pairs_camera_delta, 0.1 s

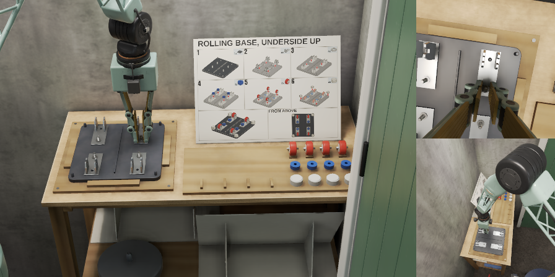R -193 -15 1919, 2 81 58, 100 -2 0, 15. Base. Camera 1145, -2 -81 -58

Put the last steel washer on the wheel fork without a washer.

position x=+0 y=+0 z=+0 rotation rx=+0.0 ry=-0.2 rz=+0.4 grip=+11 | base forward=+0 left=+0 turn_left=+0.0
